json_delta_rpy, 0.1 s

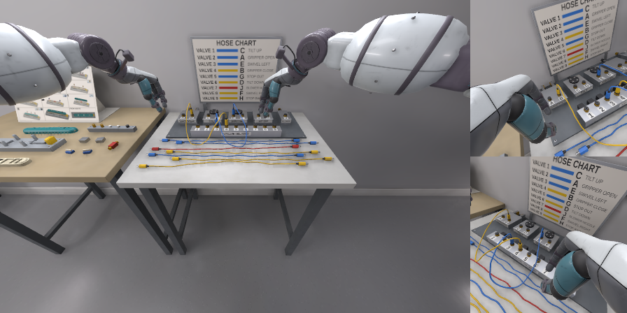R 852 -117 1008, -14 28 -95, 98 21 -8, 9, tips 21 37 153, 23 79 155, 9 55 93. L 899 311 1011, 0 -28 -96, -99 10 -3, 9, tips 22 -37 153, 24 -78 154, 9 -54 93. Base. Head 0 40. Camera 255 0 1271, 77 0 -64, 0 -100 0

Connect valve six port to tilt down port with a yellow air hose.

{"right": {"position": {"x": -12.0, "y": -11.6, "z": -0.8}, "rotation": {"roll": -3.7, "pitch": -0.9, "yaw": -1.0}}, "left": {"position": {"x": -17.2, "y": 3.2, "z": -1.2}, "rotation": {"roll": 4.1, "pitch": -0.4, "yaw": 0.5}}}
